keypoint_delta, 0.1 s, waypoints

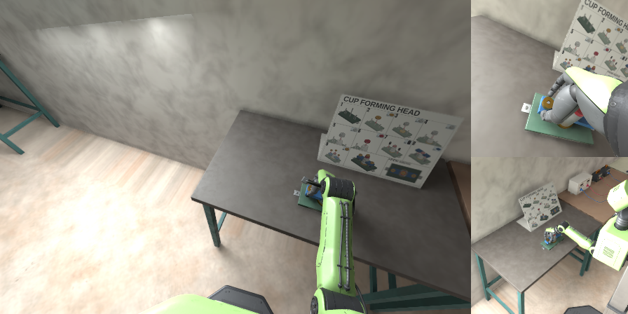R 291 682 388, -15 98 9, 51 0 86, 22, tips 15 21 124, 16 73 125, 7 44 66, -11 42 58. Base. Camera 752, 0 78 62, 100 0 0

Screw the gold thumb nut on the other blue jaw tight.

R499500500498499497502499504t500499501i499501500m499500506r501499506 B500500500
